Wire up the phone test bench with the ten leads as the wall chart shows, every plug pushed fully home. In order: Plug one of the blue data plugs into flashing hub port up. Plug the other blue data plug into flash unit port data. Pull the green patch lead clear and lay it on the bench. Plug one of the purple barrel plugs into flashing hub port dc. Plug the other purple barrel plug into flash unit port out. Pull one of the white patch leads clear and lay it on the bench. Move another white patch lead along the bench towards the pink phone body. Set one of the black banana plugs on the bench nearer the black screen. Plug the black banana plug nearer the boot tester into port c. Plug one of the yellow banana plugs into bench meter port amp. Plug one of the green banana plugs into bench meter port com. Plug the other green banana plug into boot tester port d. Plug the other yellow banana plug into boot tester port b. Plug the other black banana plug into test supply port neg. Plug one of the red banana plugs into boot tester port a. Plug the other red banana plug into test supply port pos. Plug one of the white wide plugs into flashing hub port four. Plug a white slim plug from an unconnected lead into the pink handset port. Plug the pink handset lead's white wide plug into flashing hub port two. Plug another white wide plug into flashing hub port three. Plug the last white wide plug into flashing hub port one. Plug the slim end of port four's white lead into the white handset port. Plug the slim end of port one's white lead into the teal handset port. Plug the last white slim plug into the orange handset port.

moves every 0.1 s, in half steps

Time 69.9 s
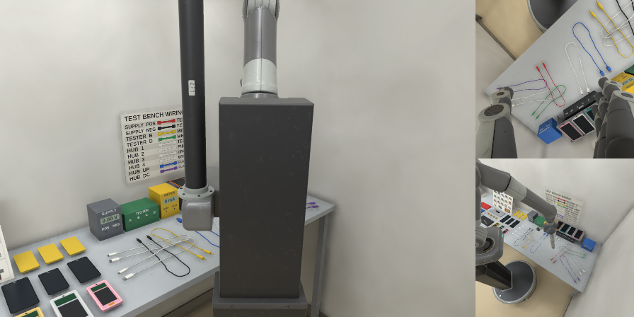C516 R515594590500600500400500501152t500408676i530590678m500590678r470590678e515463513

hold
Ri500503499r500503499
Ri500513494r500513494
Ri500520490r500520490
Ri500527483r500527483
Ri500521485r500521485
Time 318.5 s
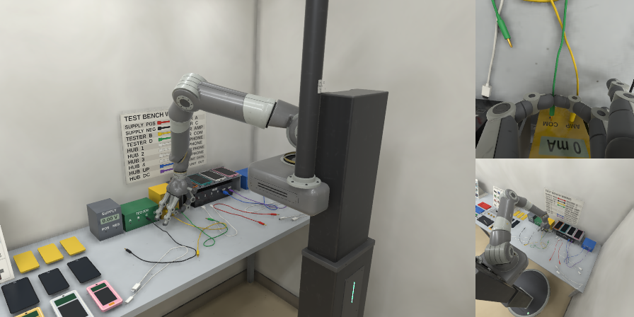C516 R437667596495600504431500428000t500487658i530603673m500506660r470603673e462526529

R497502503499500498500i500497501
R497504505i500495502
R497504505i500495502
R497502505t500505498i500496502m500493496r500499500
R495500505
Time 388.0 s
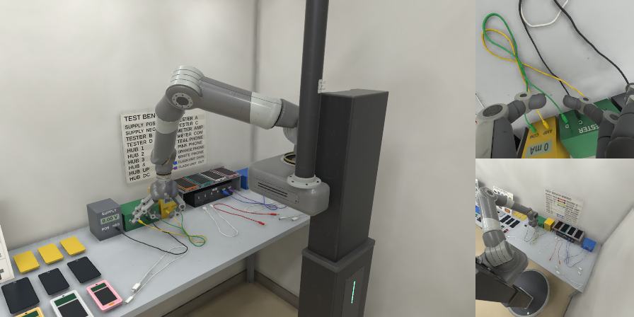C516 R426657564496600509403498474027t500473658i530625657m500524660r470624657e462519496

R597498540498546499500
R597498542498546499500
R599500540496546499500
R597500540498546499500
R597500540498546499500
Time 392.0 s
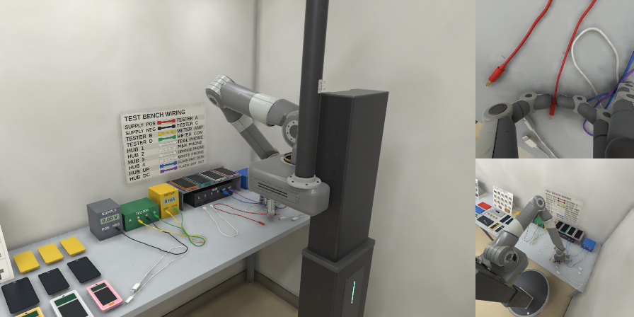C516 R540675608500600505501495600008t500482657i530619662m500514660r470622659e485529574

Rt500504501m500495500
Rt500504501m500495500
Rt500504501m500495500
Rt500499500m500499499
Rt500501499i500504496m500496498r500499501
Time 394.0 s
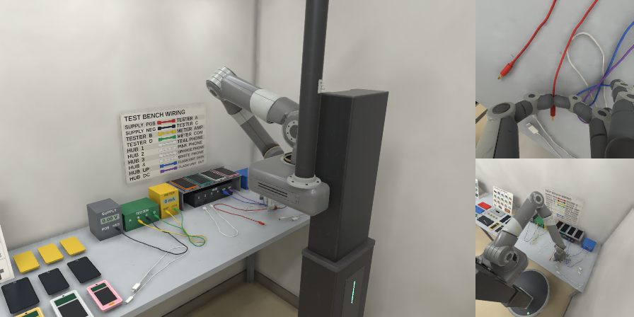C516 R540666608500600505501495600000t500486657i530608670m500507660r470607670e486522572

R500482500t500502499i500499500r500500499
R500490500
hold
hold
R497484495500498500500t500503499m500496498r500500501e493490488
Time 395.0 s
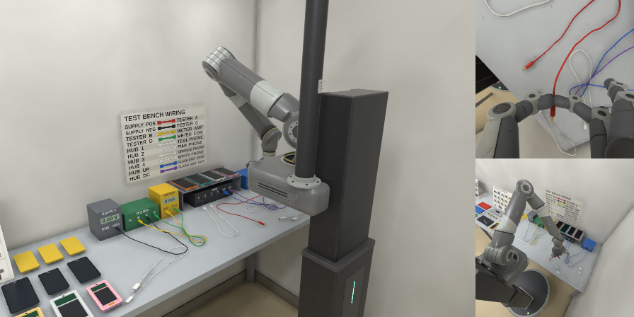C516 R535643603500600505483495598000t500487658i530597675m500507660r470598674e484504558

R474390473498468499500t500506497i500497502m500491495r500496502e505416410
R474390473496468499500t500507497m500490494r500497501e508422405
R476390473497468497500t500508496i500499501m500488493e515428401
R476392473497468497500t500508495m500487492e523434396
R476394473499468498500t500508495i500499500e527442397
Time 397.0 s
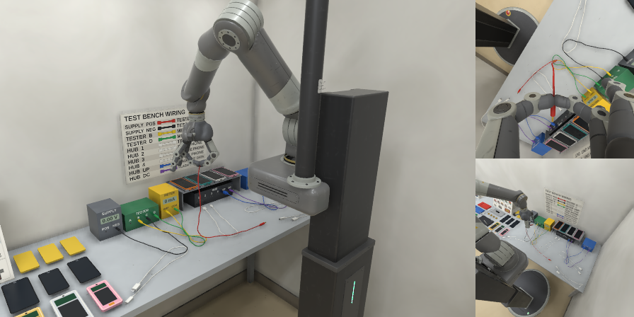C516 R465596551503600504402502522000t500488658i530595676m500507660r470595676e499479470

R413534444498468501500e479526484
R426560458499468502500e463534492
R444586475500468500500
R465604491500468500500
R479612503499468502500
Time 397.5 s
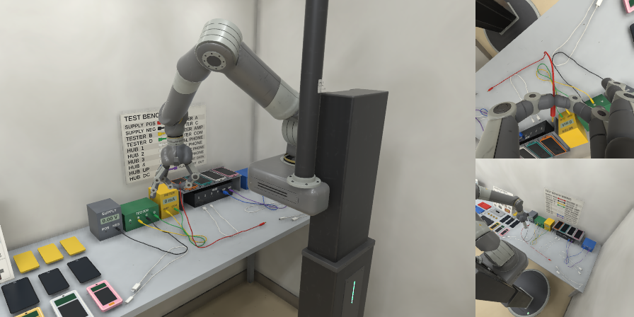C516 R446618541503600504401504487000t500488658i530595676m500507660r470595676e487491468

R484614506499468502500
R486614507502468501500
R482614506502468501500
R471606509499468502500e449574522
R451586514499470502500
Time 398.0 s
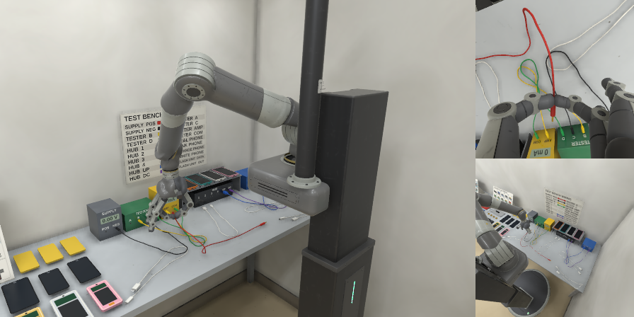C516 R439649543502600505409504458000t500488658i530595676m500507660r470595676e472510474

R428562516502470501500
R406534519502470501500
R397524523501470502500
R396536525501470502500
R407550532502474501500
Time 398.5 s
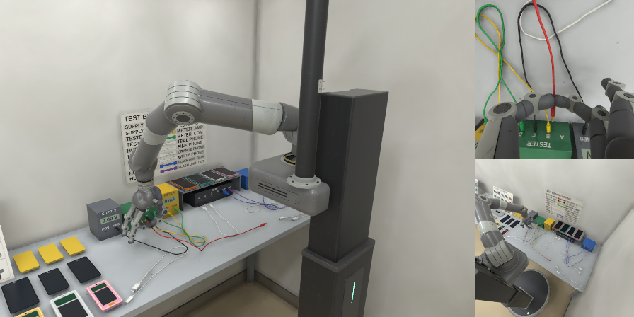C516 R415659548501600507424506436000t500488658i530595676m500507660r470595676e462528483

R421552542502482501500
R439542544499490502500
R459526539499494504500
R476512527
R491504512
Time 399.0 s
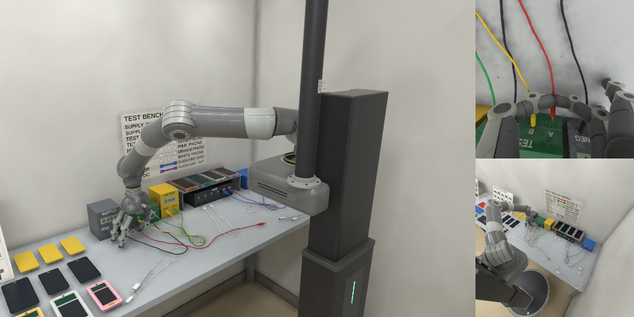C516 R400669557501600507431506428000t500488658i530595676m500507660r470595676e457543495

hold
hold
hold
R494500509t500509495m500486491
R488502515
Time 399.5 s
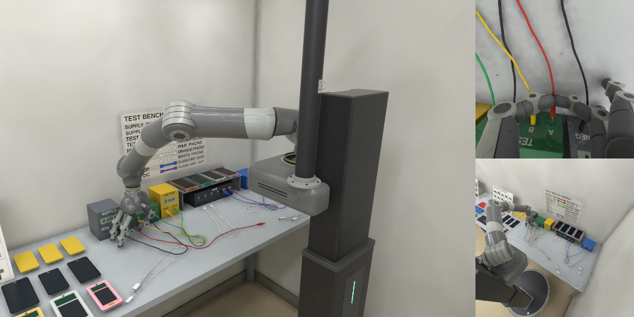C516 R399669558500600507431505428000t500488658i530595676m500507660r470595676e457543496

R490504516m500485491
R491504510
hold
R497500503
hold
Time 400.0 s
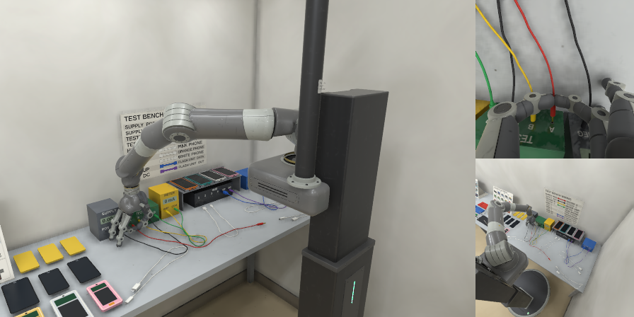C516 R397669560500600507431505428000t500488658i530595676m500507661r470595676e457545499

hold
R499500502
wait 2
R499500502
R497500503
hold
R497500503
R497500505
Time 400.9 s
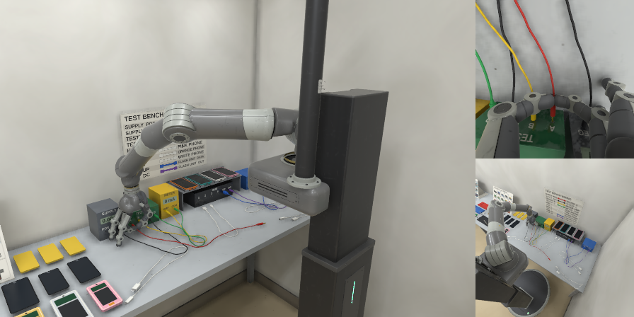C516 R397669561500600507430505428000t500488658i530595676m500507661r470595676e457546500

R494500507
R493494504
R490488506
R490486506
R490486506
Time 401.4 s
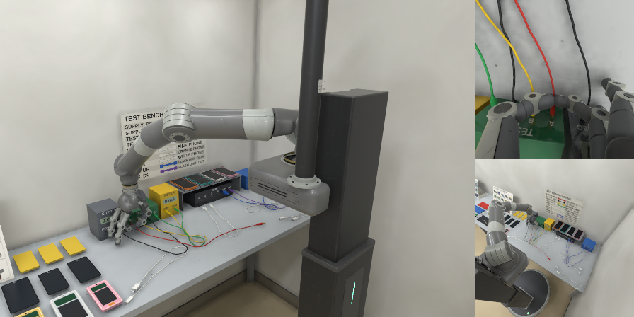C516 R395668562500600507431505428000t500488658i530595676m500507661r470595676e457545501

hold
hold
hold
R495496505503494505500
R492496508506488508500
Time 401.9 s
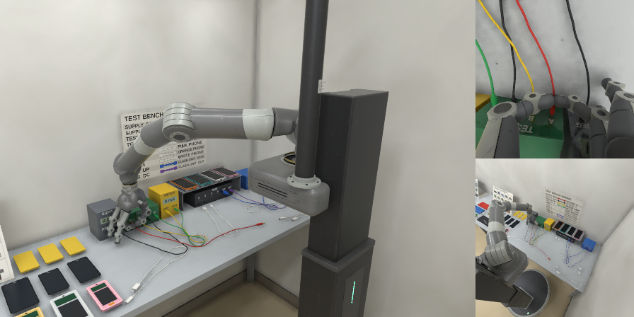C516 R395667562499600507432505427000t500487659i530595676m500507661r470595676e457545501

R489496510508488508500
R487496511508490508500
R489496512505494505500
R486494513
R483494516
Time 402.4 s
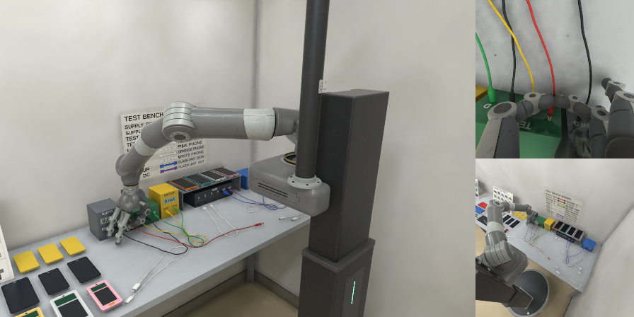C516 R394667563495599511437506422000t500487659i530595676m500507661r470595676e457545498

R483492518
hold
hold
R483494516t500508495i500502499m500489494r500502499
R484494514t500506496i500504498m500491495r500504498
R492494508t500502497i500510495m500497497r500510495
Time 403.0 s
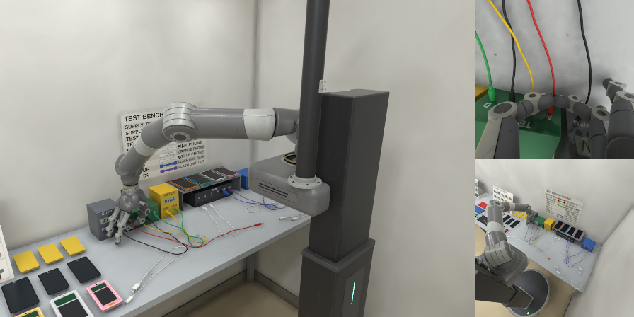C516 R394667563495599511437506422000t500487659i530597675m500507661r470597675e457545498

R498494501t500493499i500517490m500509499r500519489
R500494500t500487499i500521487m500516500r500522486
Rt500486499i500519487m500517500r500518487
R501500498500498500500t500490500i500512490m500510501r500511491
R504500493t500496500m500504500
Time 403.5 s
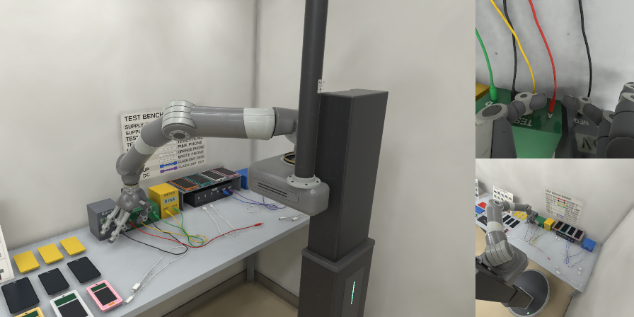C516 R394666563494599512437505422026t500474658i530623659m500523660r470622659e457543497

R511486488i500502498
R522474485500504500500i500503497
R546468489498512499500i500503497
R571470496498522499500i500505496
R589478507496534499500i500503497
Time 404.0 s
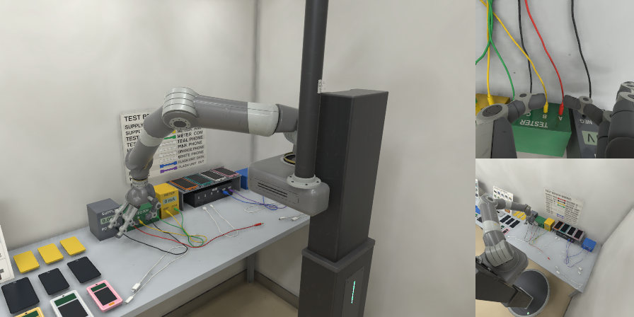C516 R404660560494599512430504428028t500473658i530620661m500524660r470624657e459533491

R598486513496542499500
R603492518496546499500i500505496
R603494518496546499500i500505496
R600496520496546499500e506474508
R602496520496546499500e505478514
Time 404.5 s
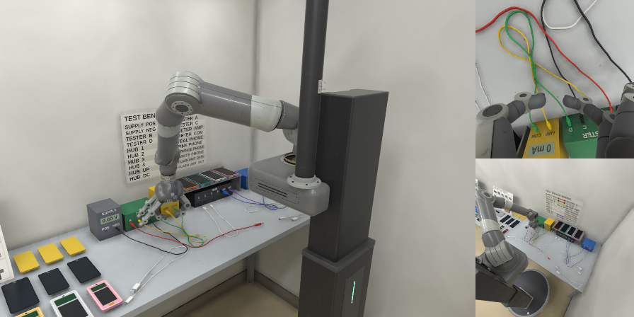C516 R435657565498600509405501468028t500473658i530624658m500524660r470624657e462522490

R602498522496546501500e503476519
R600498520496546501500
R601500518496546501500
R600500520496544501500
R602500520498544501500
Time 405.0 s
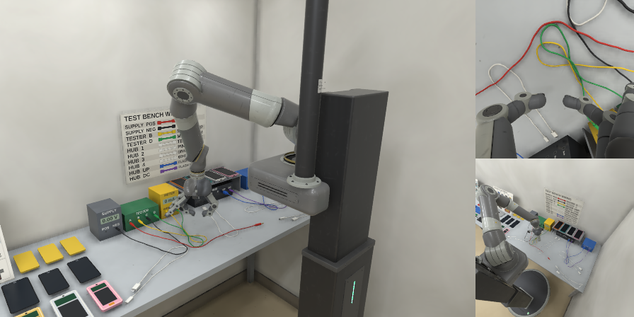C516 R463657570499600506401499512028t500473658i530624657m500524660r470624657e463515499

R602500520498546501500e503488544
R602500520498546501500e502492550
R600500520498544501500e503494559
R600504520497544503500e503498567
R603508518497546503500e504506573
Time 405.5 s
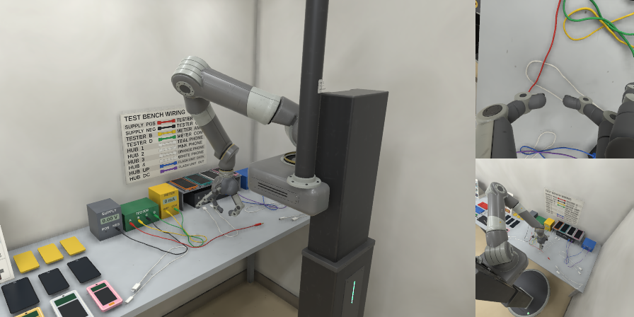C516 R492658576498600504416496554028t500473658i530624657m500524660r470624657e464512515

R601512518499546504500e505514578
R598516519499544502500e506522580
R591518517499540502500e510526581
R580518517499532502500e510528575
R561516512499520502500
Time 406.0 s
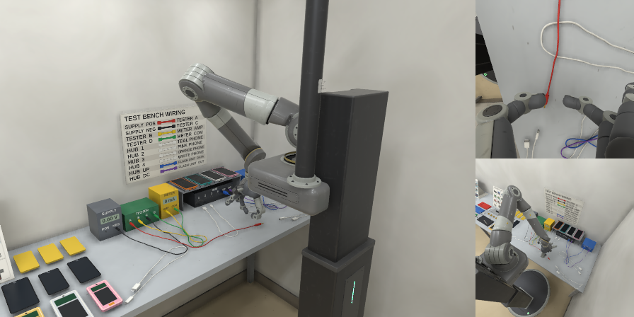C516 R517662580497600504442495581028t500473658i530624657m500524660r470624657e466518537

R540512506500512500500
R520504503
R506500502
hold
hold
R499512498500502500500t500501500m500499500
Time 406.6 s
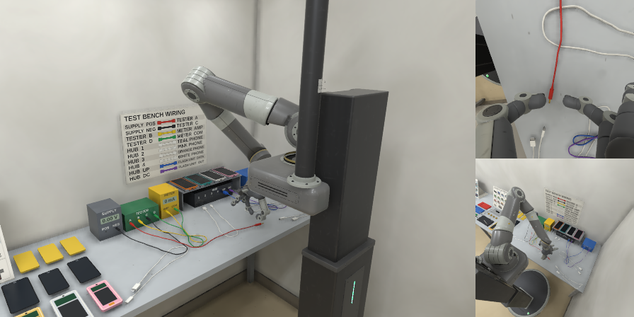C516 R521663581497600504445495583028t500473658i530624657m500524660r470624657e467521542

R499526496t500503499i500499501m500496499r500499501
R499538498500502500500t500504500i500500499m500497500r500501500e490536506
R499544498500504500500t500501499i500500499m500499499r500500501e492544508
R499540498t500503499i500497502m500496499r500496504e494538509
R499528498t500499500i500501499m500499500r500499501e498528508
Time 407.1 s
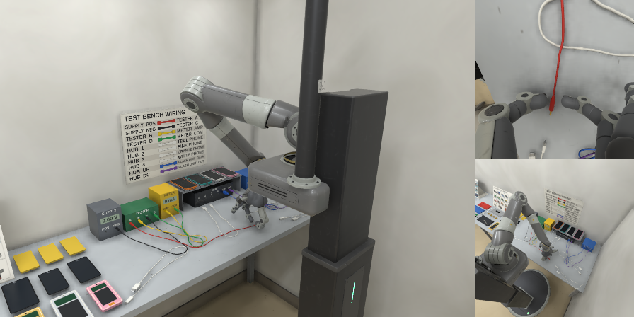C516 R520673580497600504447495585022t500476657i530623657m500521659r470625657e466530545

R500514500t500501500i500499501m500497500r500499500e499516504
R500504500t500502501i500502499m500500501r500502498
Rt500501500i500501500m500499500r500501499
Rt500503499i500495504m500496498r500496504
Ri500493506m500495498r500493506
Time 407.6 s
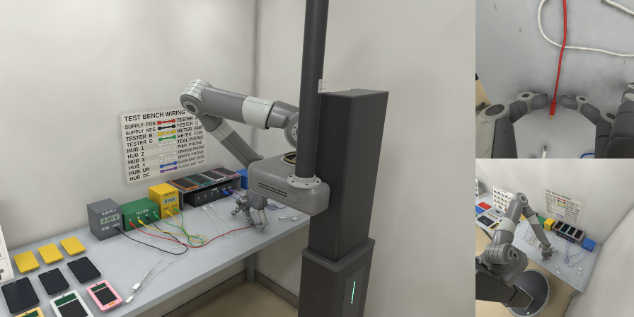C516 R520675580497600504447495585017t500478657i530623659m500518659r470624658e465532545

Rt500504499i500492506m500494498r500493506
R499500502i500492506m500495499r500492506
Rt500504500i500492506m500496499r500492506
Ri500492505m500497499r500492506
Rt500504500i500492505m500497500r500492505
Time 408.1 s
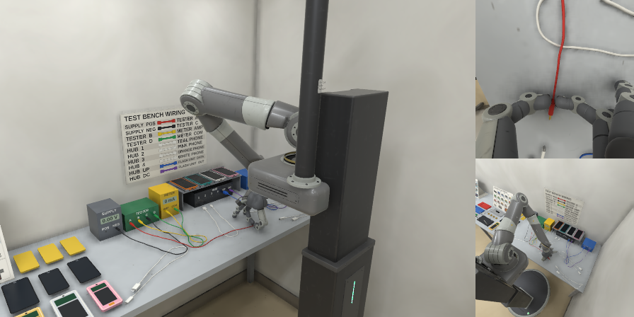C516 R520675581497600505447495585006t500482656i530613666m500511657r470613666e465532545

Rt500504499i500492505m500497499
R501502498i500492505m500497500
Rt500504499i500492505m500496499r500492505
Ri500492505r500492505
Rt500504499i500492505m500495499r500492505
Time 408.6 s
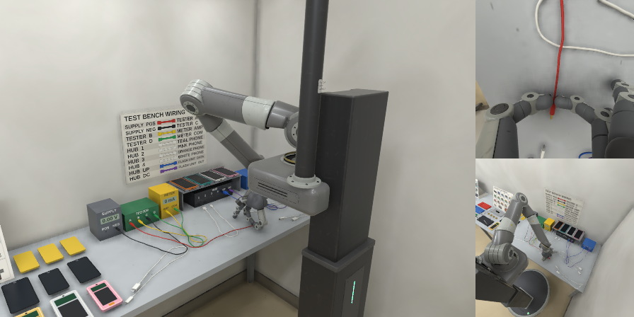C516 R520675581497600506447493584001t500485657i530608670m500510658r470608670e465532545

Ri500492505m500495498
Rm500494498
Rt500504498i500493504m500494497
Ri500494503
Rt500505498m500493497
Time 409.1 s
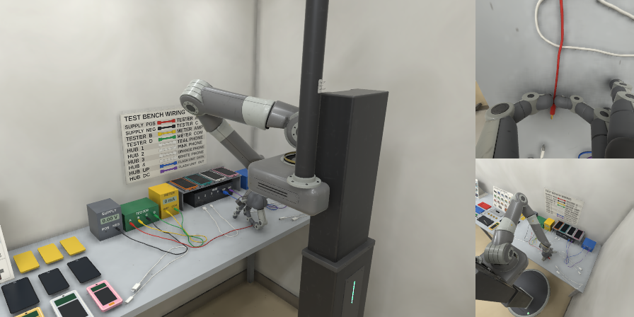C516 R520675581496600506447493584001t500485657i530606671m500509659r470607671e465532545

hold
R503498497i500492504
R503490497
R501482498i500492504m500493496
R500474500i500493503
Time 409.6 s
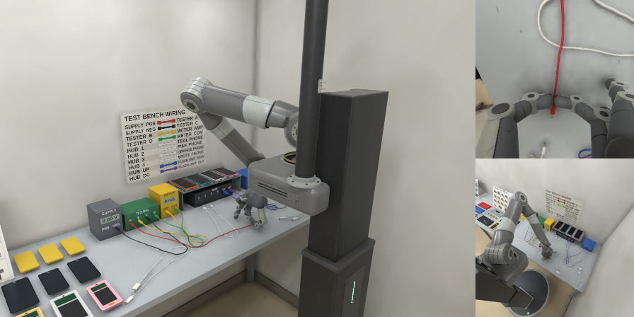C516 R520672580497600505447494584001t500485658i530599674m500509659r470602674e466529544

R500468500e504470491
R500468500e505474489
R500474500
R500480500
hold
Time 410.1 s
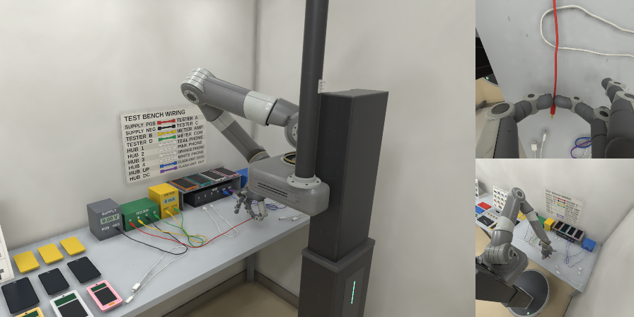C516 R520665580497600504447495584001t500485658i530595676m500509659r470601674e467521542

R500498500t500504498m500494496r500498500
Rt500502499i500501500m500496497r500499500
Ri500505498m500497498r500501499
Rt500502499i500508496m500499500r500504498
Ri500508496r500505497
